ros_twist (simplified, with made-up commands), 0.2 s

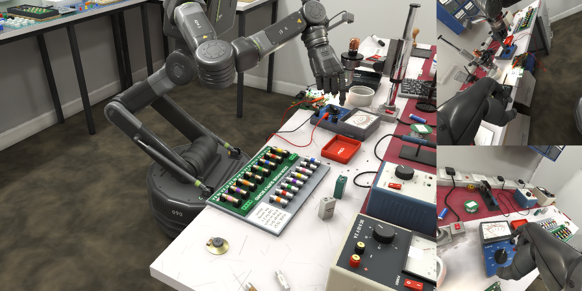R 552 -282 81, 20 12 -97, 52 -86 0, 48, tips 15 3 124, 15 90 125, 7 43 74, -10 40 66, -22 39 60. L 409 47 110, 0 0 -100, -55 83 0, 7, tips 15 -32 124, 15 -63 126, 7 -44 74, -10 -41 66, -21 -39 60. Base. Camera 632 -1296 516, -33 78 -53, 92 39 -1

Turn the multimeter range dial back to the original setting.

right_twist: {linear: {x: -0.002, y: 0.002, z: -0.023}, angular: {x: 0.00, y: 0.00, z: 0.00}}
right_gripper: {position: 0.035}
right_thumb: {thumb_x: 0.000, thumb_y: 0.021, thumb_z: 0.001}
right_index: {index_x: 0.000, index_y: -0.026, index_z: 0.002}
right_middle: {middle_x: 0.000, middle_y: 0.000, middle_z: 0.000}
right_ring: {ring_x: 0.000, ring_y: 0.000, ring_z: 0.000}
right_little: {little_x: 0.000, little_y: 0.000, little_z: 0.000}
left_twist: {linear: {x: 0.000, y: 0.000, z: 0.000}, angular: {x: 0.00, y: 0.00, z: 0.00}}
left_gripper: {position: 0.007}
left_thumb: {thumb_x: 0.000, thumb_y: 0.000, thumb_z: 0.000}
left_index: {index_x: 0.000, index_y: 0.000, index_z: 0.000}
left_middle: {middle_x: 0.000, middle_y: 0.000, middle_z: 0.000}
left_ring: {ring_x: 0.000, ring_y: 0.000, ring_z: 0.000}
left_little: {little_x: 0.000, little_y: 0.000, little_z: 0.000}
cmd_vel: {linear: {x: 0.000, y: 0.000}, angular: {z: 0.00}}
